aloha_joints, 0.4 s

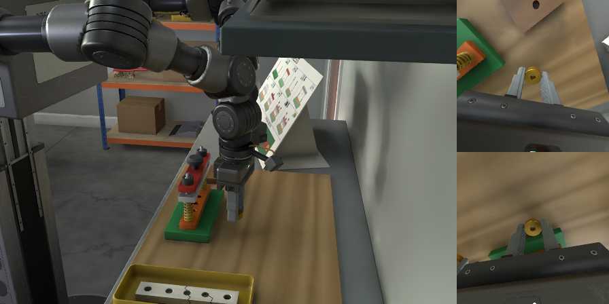R joints 99 5 -125 73 -59 18 -21, 599 -112 67, 0 0 -100, 1 -100 0, 29. L joints 96 6 -116 83 -65 9 131, 554 78 66, 1 0 -100, 60 80 0, 29. Torso joints 789. Base. Camera 873 -951 588, -30 87 -40, 94 33 1
[1.679, 0.105, -2.028, 1.444, -1.136, 0.157, 2.281, 0.26, 1.721, 0.087, -2.184, 1.274, -1.033, 0.312, -0.359, 0.26, 0.789, 0.000, 0.000, 0.000]

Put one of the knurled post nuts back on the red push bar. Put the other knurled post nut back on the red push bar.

[1.788, 0.114, -1.935, 1.514, -1.241, 0.235, 2.365, 0.22, 1.859, 0.133, -2.139, 1.397, -1.095, 0.368, -0.415, 0.22, 0.789, 0.000, 0.000, 0.000]
